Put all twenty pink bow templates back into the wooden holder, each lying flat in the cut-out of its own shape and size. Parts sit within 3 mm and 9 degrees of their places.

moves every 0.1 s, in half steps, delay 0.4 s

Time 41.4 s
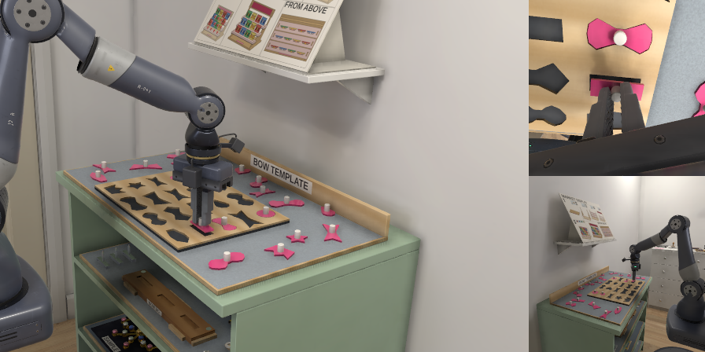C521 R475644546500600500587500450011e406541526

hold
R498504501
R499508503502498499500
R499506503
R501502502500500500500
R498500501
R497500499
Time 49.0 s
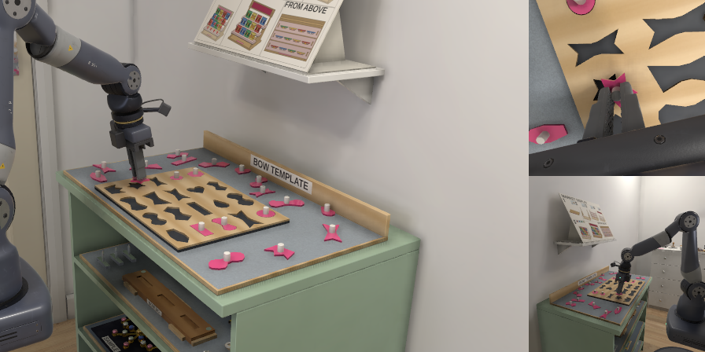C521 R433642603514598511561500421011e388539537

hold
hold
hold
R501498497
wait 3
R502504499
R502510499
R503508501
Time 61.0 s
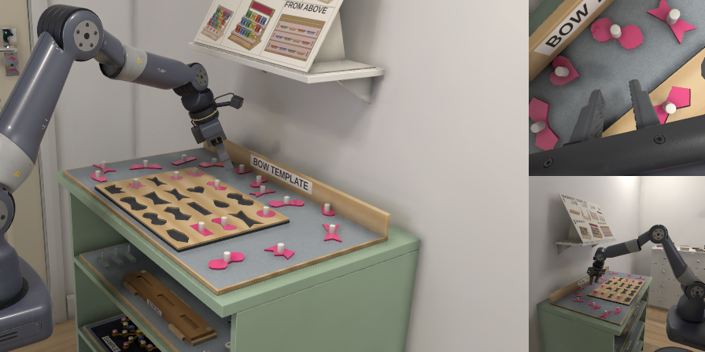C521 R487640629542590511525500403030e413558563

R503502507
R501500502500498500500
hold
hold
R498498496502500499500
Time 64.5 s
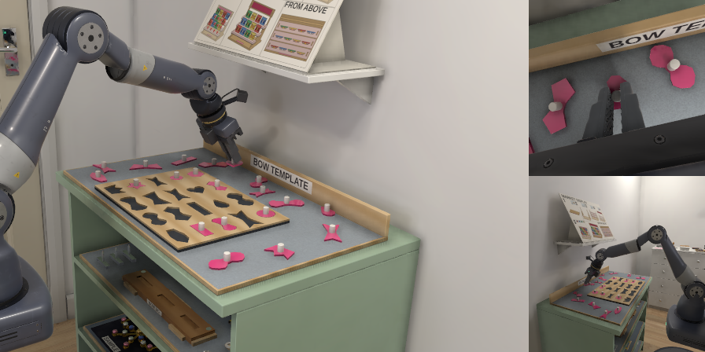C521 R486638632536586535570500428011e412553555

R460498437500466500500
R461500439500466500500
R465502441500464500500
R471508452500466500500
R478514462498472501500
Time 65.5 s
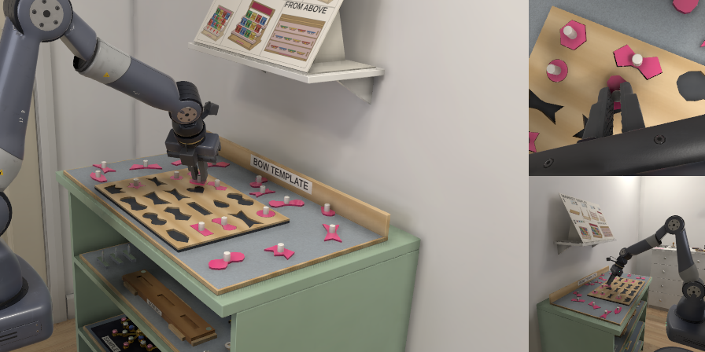C521 R468641603510587549598500480011e404543536

hold
hold
R500506500
R499512503
R500510504
R502504504
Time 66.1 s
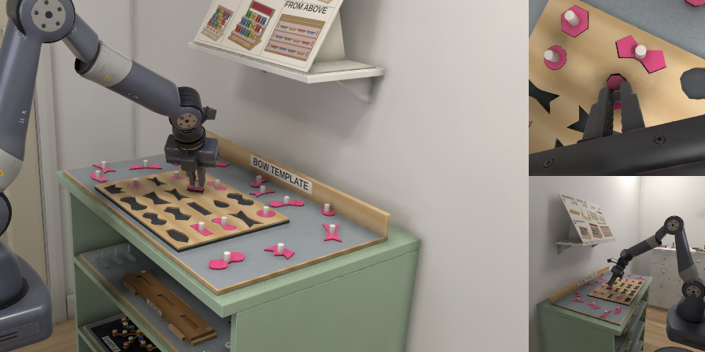C521 R468643602508587549599500484011e405543536

R498500501
hold
R499498498
R503500497
R501504497
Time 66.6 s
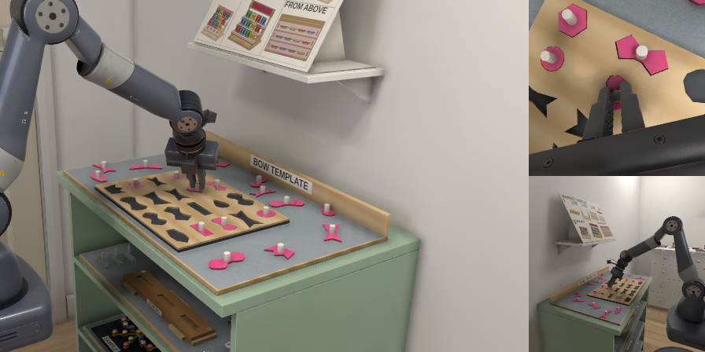C521 R468645603508587549599500484011e406544537

R500506500
hold
hold
R500500500500500500511
hold
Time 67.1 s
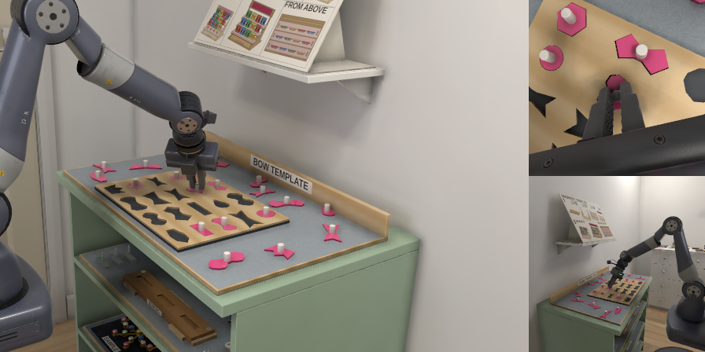C521 R468645602508587549599500484011e407544537

hold
hold
R499498498500500500504
R500490500500498500500
R500480504500496500504
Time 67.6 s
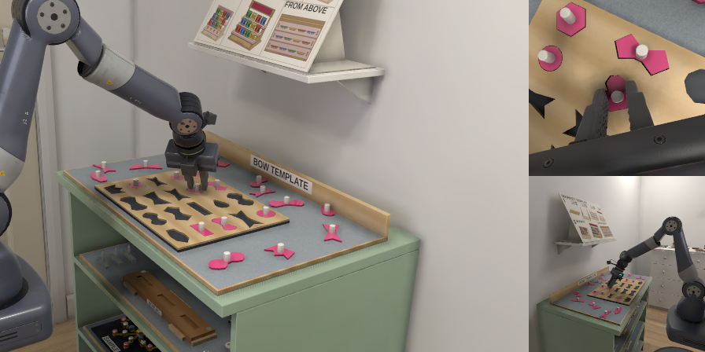C521 R468646603508587549599500484022e407544537

R502476523500490500500
R504476542500484500500
R507482565500480500500
R509490582500480500500
R512496589500480500500
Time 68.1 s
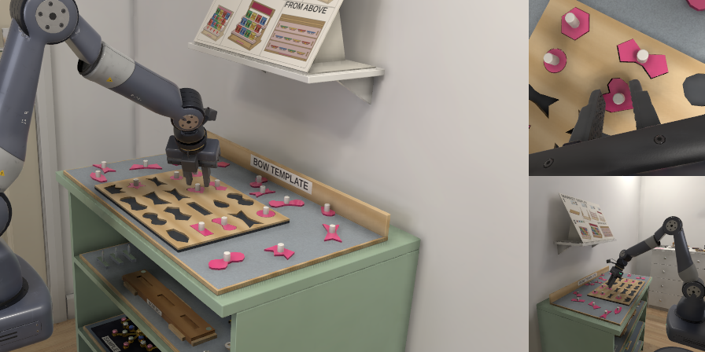C521 R468642606505587549599500489030e407544537

R512498589503480501500
R510498590503480501500
R509498588502482499500
R509500582500482500500
R509500573500482500500
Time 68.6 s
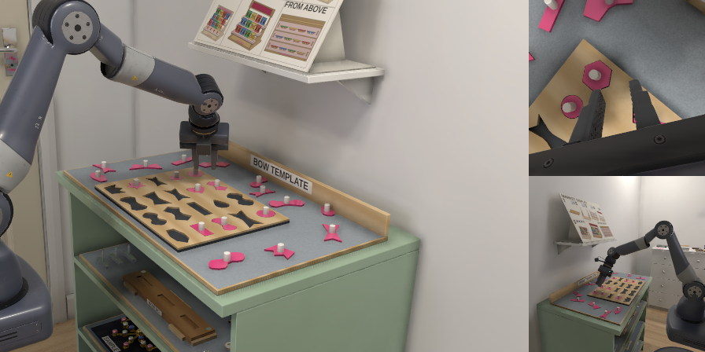C521 R471640627497587550600500507030e415551549

R508502560502484499500
R505504544502486499500
R503504525502490499500
R500504511502494499500
hold
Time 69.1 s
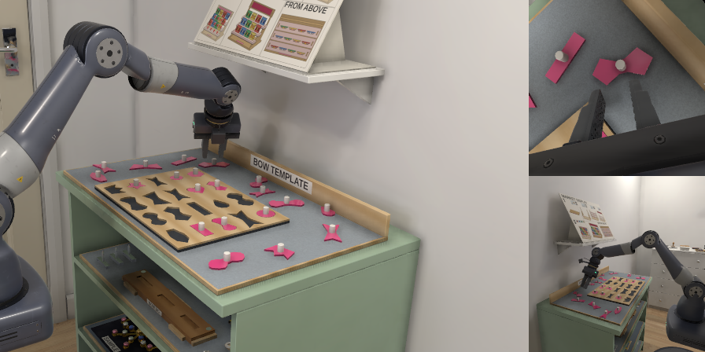C521 R474640649487587548597500525030e423565563

R500500500
hold
hold
R500512504500500500496
R500524509500500500490
R500524509
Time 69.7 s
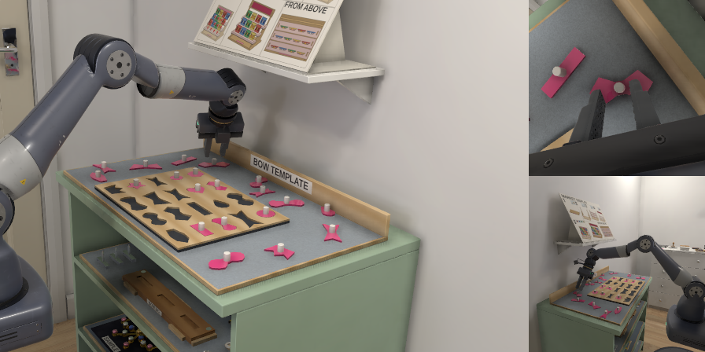C521 R474641652486587548596500529030e425568566

R498514505
R498506501
hold
hold
R501498497500500500487
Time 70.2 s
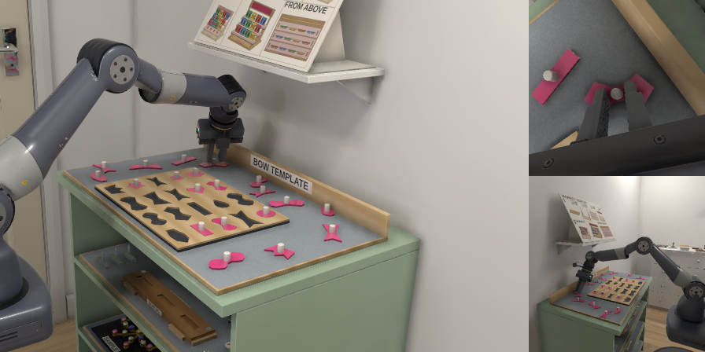C521 R474647654486587548596500529020e426571568

hold
hold
R499498498
hold
hold
R498490496500502500500
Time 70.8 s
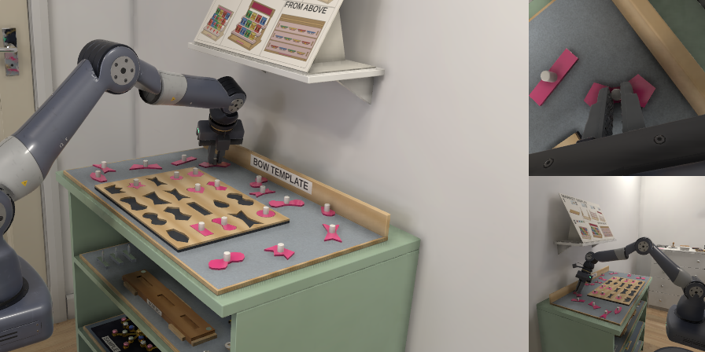C521 R474647654486587548596500529011e426571568

R498478495500504500500
R496468482500512500500
R493466461500524500500
R491468436500530500500
R487478414500532500500
R486488401500532500500
R486494397500532500500
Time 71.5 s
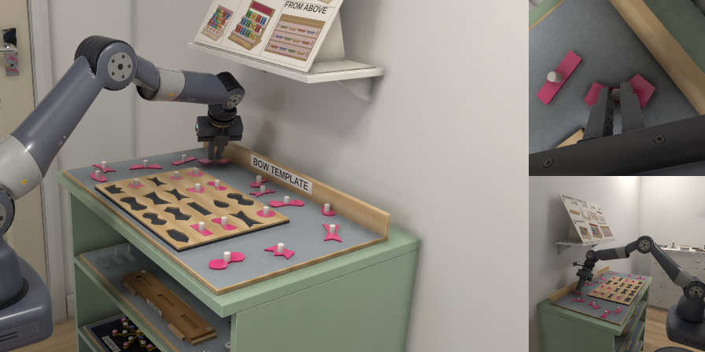C521 R474641650491587549598500519011e422565564

R485498399498532501500
R484500397498532501500
R485500399500532500500
R485498399500532500500
R485498399498532501500
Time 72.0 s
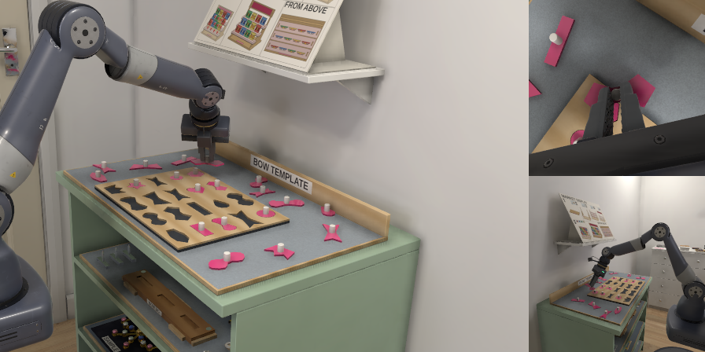C521 R470638625506586550599500488011e410548546

R485500399498532501500
R485500399498532501500
R485498399498532501500
R485500404500532500500
R487504409500532500500
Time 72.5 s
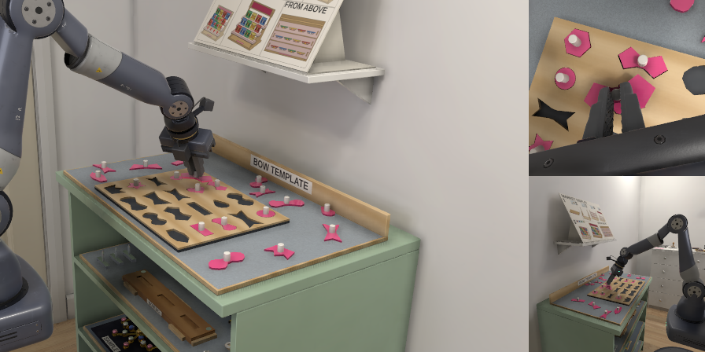C521 R466638597521586546591500458011e396539531

R489508424498530501500
R492512440498526501500
R495516460499520498500
R496516477499512498500
R498512490498506501500
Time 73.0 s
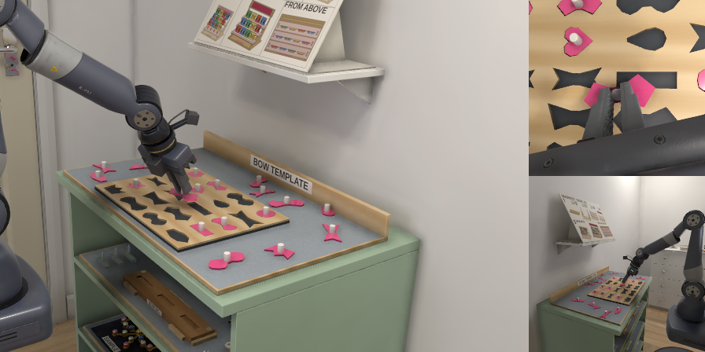C521 R462639572533586538574501433011e383536520

hold
hold
hold
R500506500
R498512501502502499500
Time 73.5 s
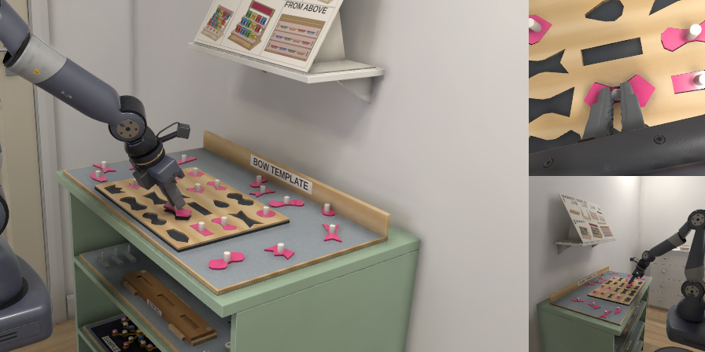C521 R461643566537587533567500425011e382536520

R499510503
R500504504
R499502503
R497500499
R501500497
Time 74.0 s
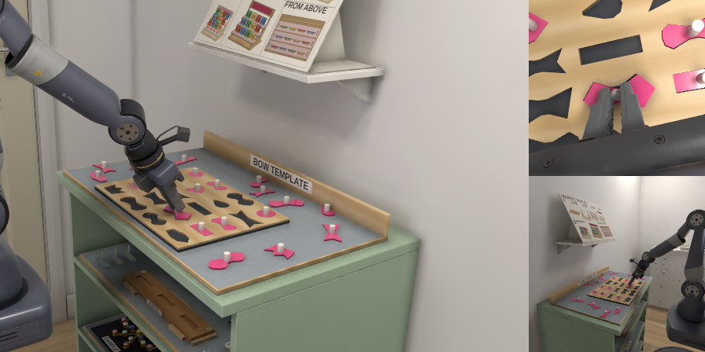C521 R461644566538586533566500425011e383536520

R503500497
R502504499
R500506500
hold
hold
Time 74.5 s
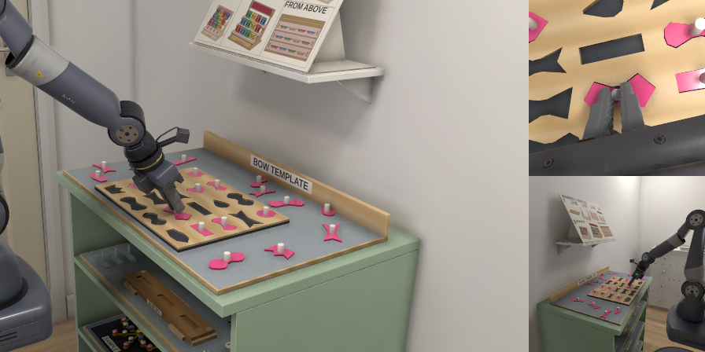C521 R461645566538586533566500425011e383536520

hold
hold
R500500500500500500511
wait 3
R500494500499498503504
R501486497495498504500
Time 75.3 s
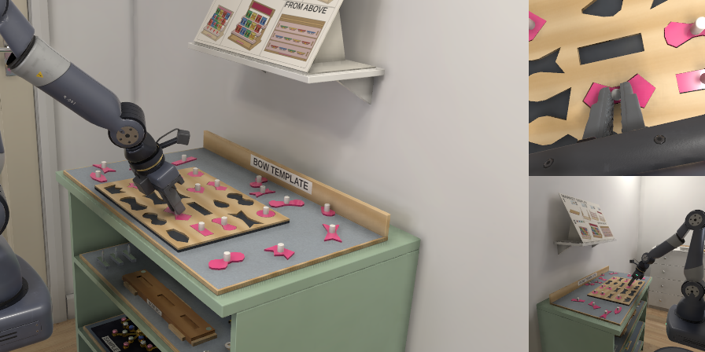C521 R461646567538586533566500425022e384536521

R507478490491494509504
R513476476484490518500
R524480461478488523500
R532488446476486524500
R535494438475486522500
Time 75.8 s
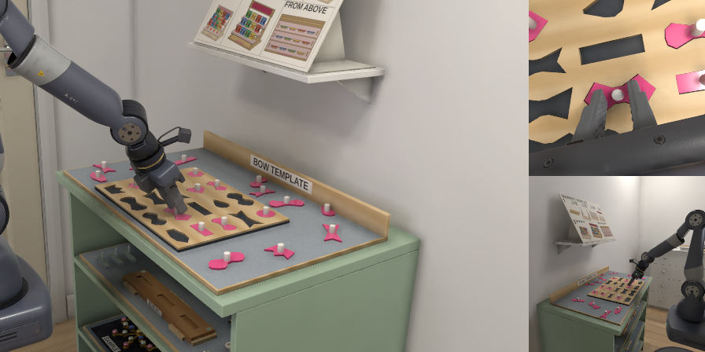C521 R461643566534589531568500427030e383536520

R537498437475486522500
R537500437474486521500
R537500437474486521500
R535500438473486519500
R535502438471486518500
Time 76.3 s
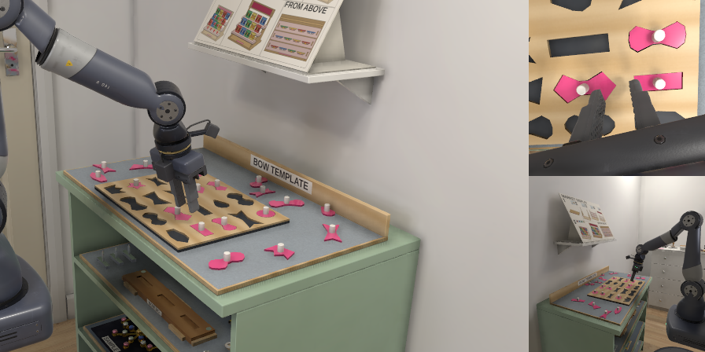C521 R469640553513598515576500435030e395538523

R537500437471486518500
R537500437471486518500
R534502440473486517500
R532502444472486515500
R528502450471486513500
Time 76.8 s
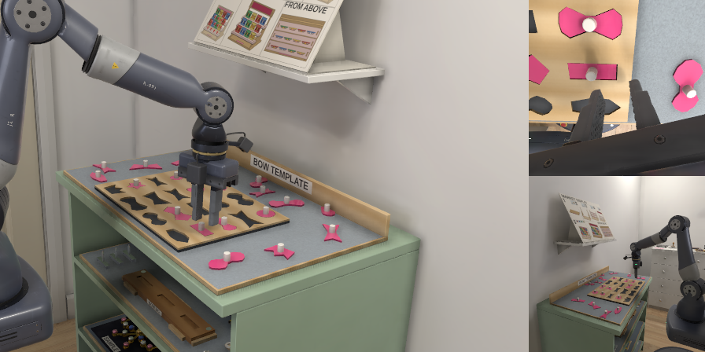C521 R479640536493599489584500446030e412544525

R520504462475488512500
R513506475480492509500
R507506486486494504500
R504504494494496501500
R501502497498498501500
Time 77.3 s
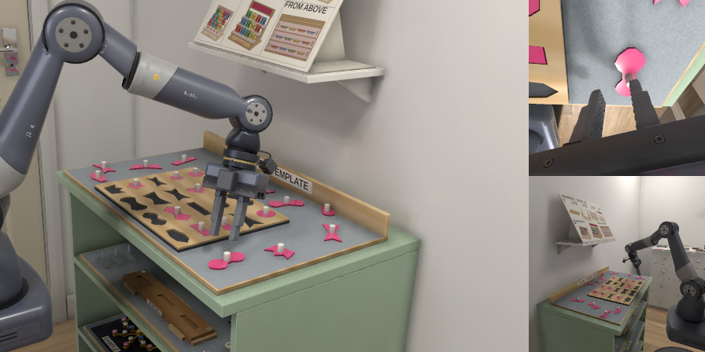C521 R488640521482591462590500457030e425551527

hold
hold
R498498501
hold
hold
